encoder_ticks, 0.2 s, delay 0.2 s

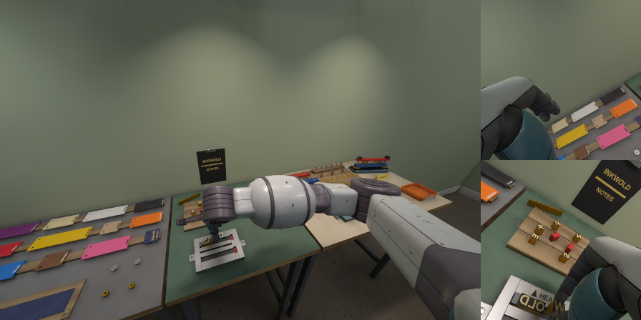R joints 90 44 -79 127 40 -96 87, 613 -87 68, -9 0 -100, 98 -18 -8, 4, tips 21 40 153, 24 74 155, 8 54 86. L joints 122 77 -56 122 87 -97 43, 561 378 478, 0 0 -100, -100 0 0, 119, tips 22 14 152, 30 -130 154, 6 -130 154. Torso joints 462. Camera 211 -32 597, 82 -31 -48, -35 -94 0
3078,2543,1153,3487,2503,959,3039,4,21,40,153,24,74,155,8,54,86,3431,2923,1411,3435,3033,942,2534,119,22,14,152,30,-130,154,6,-130,154,462

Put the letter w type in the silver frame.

3063,2539,1150,3475,2494,962,3049,0,22,43,152,24,70,154,8,54,86,3431,2923,1411,3436,3033,942,2534,119,22,14,152,30,-130,154,6,-130,154,462
